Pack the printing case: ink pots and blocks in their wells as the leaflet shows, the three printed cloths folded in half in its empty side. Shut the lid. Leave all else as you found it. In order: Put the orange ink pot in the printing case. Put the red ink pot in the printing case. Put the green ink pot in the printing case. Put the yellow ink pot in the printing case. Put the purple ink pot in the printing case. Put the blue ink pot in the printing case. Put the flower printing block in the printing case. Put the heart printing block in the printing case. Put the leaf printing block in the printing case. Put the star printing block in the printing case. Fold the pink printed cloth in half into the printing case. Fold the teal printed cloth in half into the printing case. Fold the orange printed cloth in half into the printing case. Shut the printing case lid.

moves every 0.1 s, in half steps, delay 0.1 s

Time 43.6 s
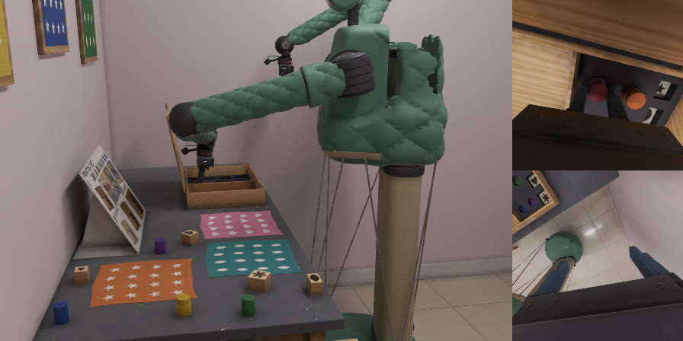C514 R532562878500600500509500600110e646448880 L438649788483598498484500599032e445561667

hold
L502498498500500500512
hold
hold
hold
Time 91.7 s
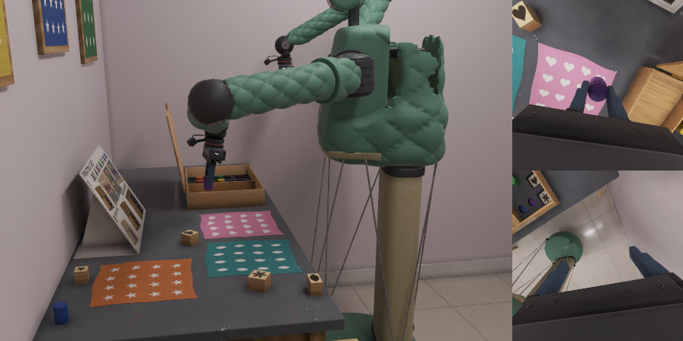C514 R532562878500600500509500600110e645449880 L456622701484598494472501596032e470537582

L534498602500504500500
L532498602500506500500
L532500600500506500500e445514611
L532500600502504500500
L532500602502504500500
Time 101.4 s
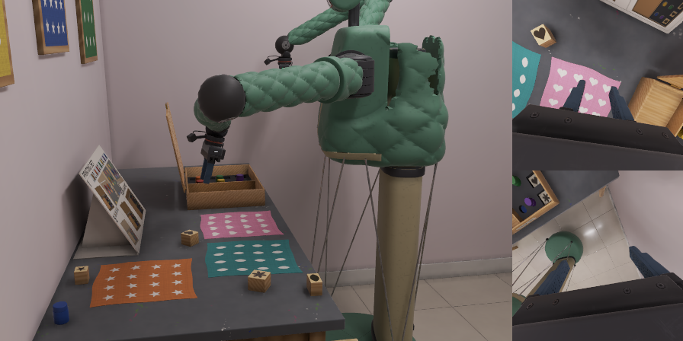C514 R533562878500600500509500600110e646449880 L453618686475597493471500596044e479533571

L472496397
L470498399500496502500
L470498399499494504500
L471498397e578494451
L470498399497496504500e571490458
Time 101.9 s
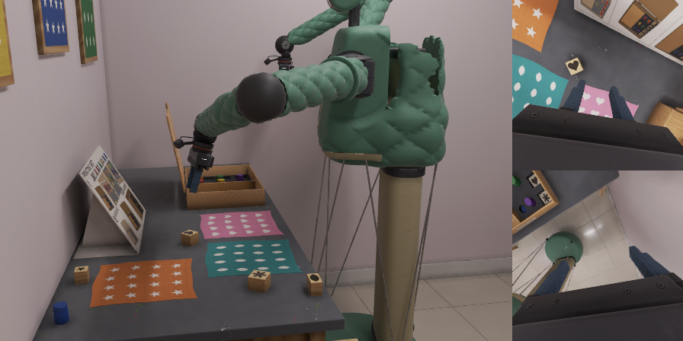C514 R533562878500600500509500600110e646450880 L444618658473596491467500594044e503531552

L468498398497494504500e568496463
L468498402499494504500e565498467
L466498402499496504504
L466498400497496504500
L466500400497496504506
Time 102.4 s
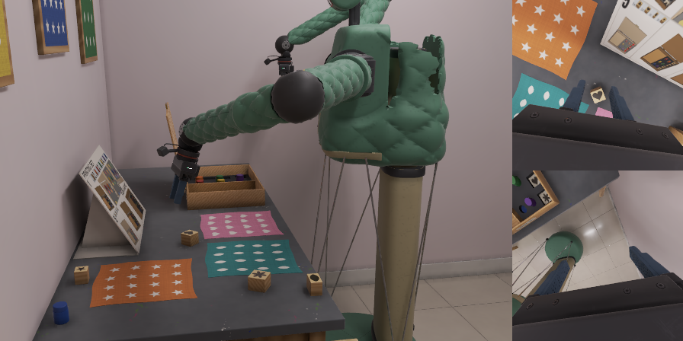C514 R532561878500600500509500600110e645449881 L435618630471595489463500593047e523530541

L464500400497496504500
L464500402497496504503
L464500402499496504500
L464500402497494504500
L461500403497496504500
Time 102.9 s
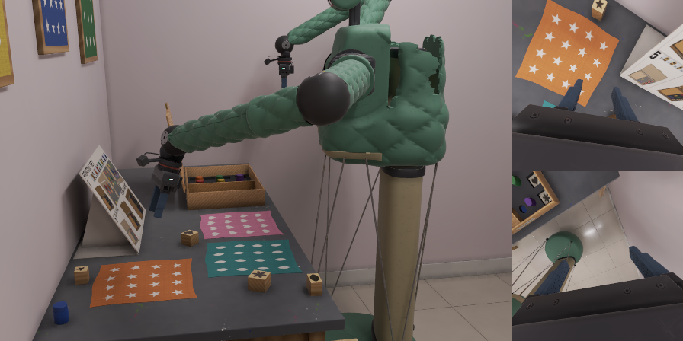C514 R532561878500600500509500600110e645449881 L424619602468594486459500591053e537530536

L461502405497496504505
L461502403497496506500
L461500403497496506500e502496498
L463500404497496504500e498494498
L461500403497496504505e494498501
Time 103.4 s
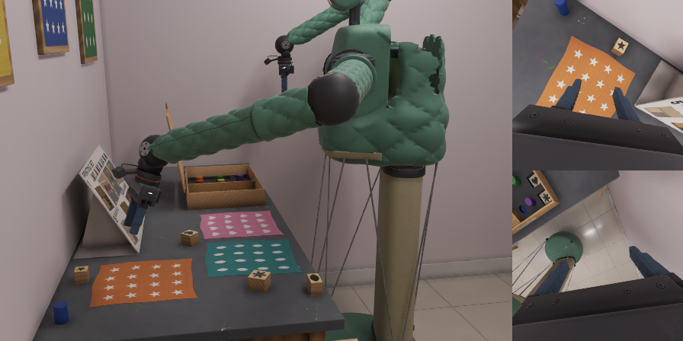C514 R532561877500600500509500600110e645449881 L413620575466592483456500590058e541530535

L461502405497494504500e490500503
L461502405499494504500
L461506405497496504500
L463512408497496504500
L465514420
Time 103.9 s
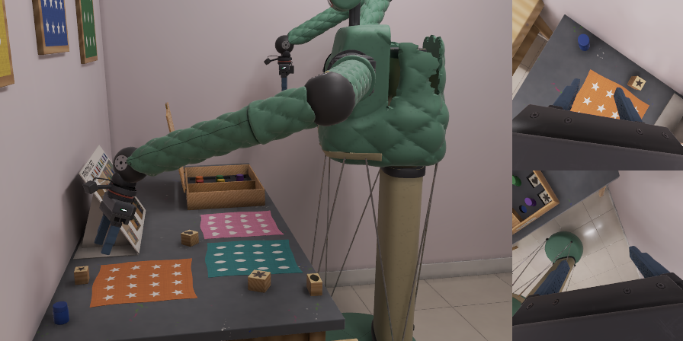C514 R532561877500600500509500600110e645449881 L402623548464591480452500588063e539530536

L469516433
L476516444
L482514455
L486510468
L493508479
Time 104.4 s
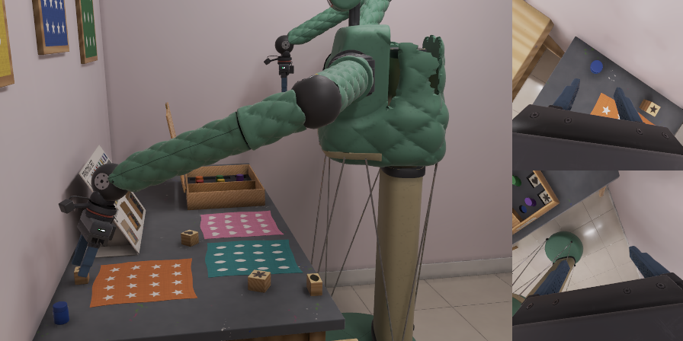C514 R532561877500600500509500600110e645449881 L394628531464591480451500587063e532532538

L497500492
L500496498
hold
hold
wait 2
L501496506
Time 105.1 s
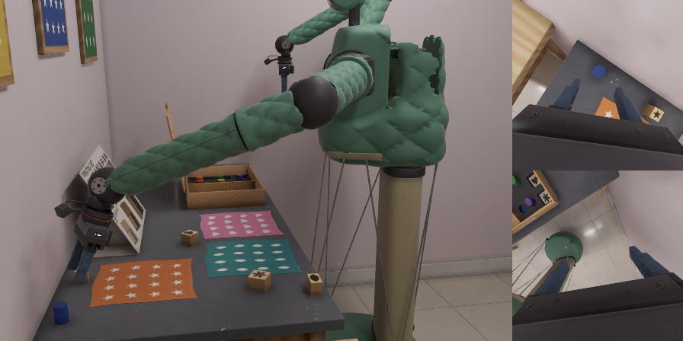C514 R532561877500600500509500600110e645449881 L393629528464591480451500587063e531532538

hold
L503494505
hold
hold
L496506497e485496506
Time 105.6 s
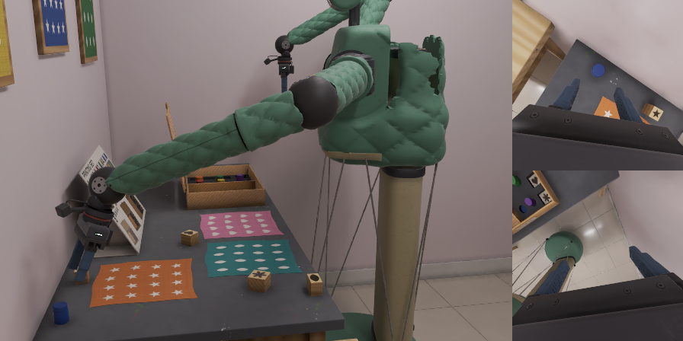C514 R532561877500600500509500600110e645449881 L393629529464591480451500587063e531532538

L491518495500500502497e472500510
L485530494
L483540490
L481544489498502500496
L481542489498502502496
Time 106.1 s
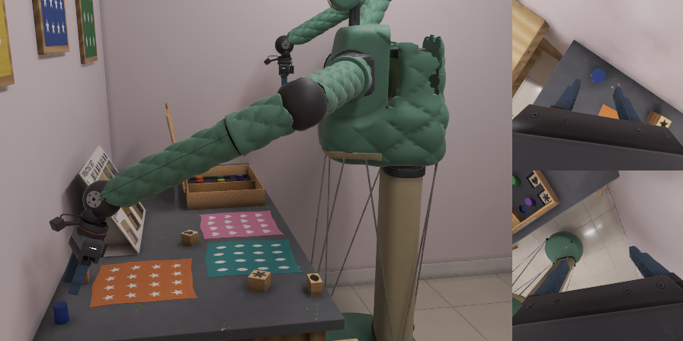C514 R532561877500600500509500600110e645449881 L389638527463591480451500587058e525533541

L483536491500500502500
L487532492
L488526496
L492522497
L494514497
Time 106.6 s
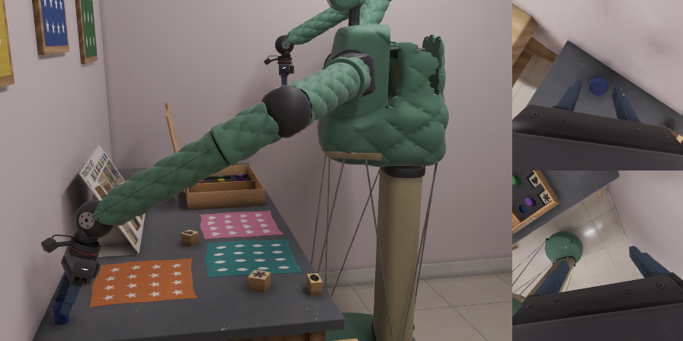C514 R532561877500600500509500600110e645449880 L385649524463591480452500588056e517538545

L496508499
L500502500
hold
hold
L502494500500500500468
hold
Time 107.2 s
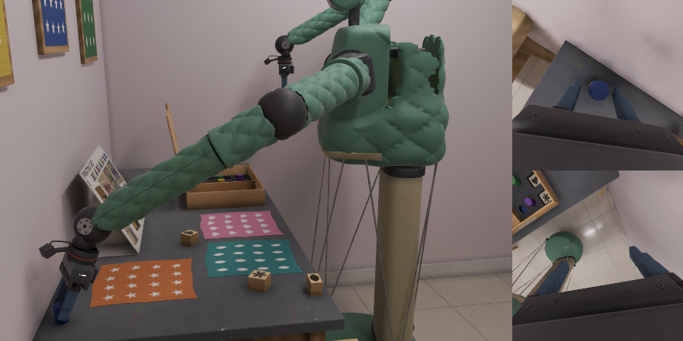C514 R532561877500600500509500600110e645449880 L384651524463590480452500588056e514539546

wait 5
L502496502500500500490
hold
hold
hold
hold
L505480505
